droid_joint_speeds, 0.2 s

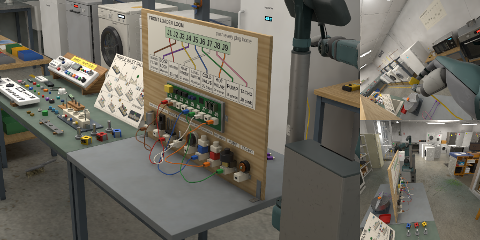R joints -68 -16 112 4 86, 225 506 611, -27 95 -18, 96 26 -5, 5, tips 16 32 124, 16 60 125, 7 45 63. Torso joints 668. Base. Camera -1034 -1014 995, 42 84 -33, 89 -45 -1

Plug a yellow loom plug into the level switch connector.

[0.00, 0.00, 0.00, 0.00, 0.00, 1.00, 0.000, 0.000, 0.000, 0.000, 0.000, 0.000, 0.000, 0.000, 0.000, 0.000, -0.330, 0.013, -0.42]
